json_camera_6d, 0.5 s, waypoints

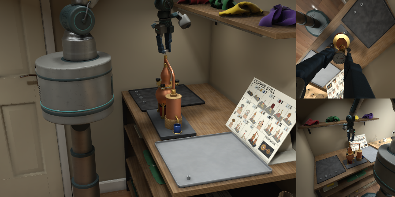R 105 -263 1855, 10 90 42, 74 -35 58, 33. Base. Camera 825, -2 -93 -36
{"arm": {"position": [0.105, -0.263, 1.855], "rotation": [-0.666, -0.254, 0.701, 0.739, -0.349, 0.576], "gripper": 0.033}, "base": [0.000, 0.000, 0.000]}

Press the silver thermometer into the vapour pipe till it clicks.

{"arm": {"position": [0.107, -0.258, 1.867], "rotation": [-0.667, -0.254, 0.700, 0.738, -0.351, 0.576], "gripper": 0.024}, "base": [0.000, 0.000, 0.000]}
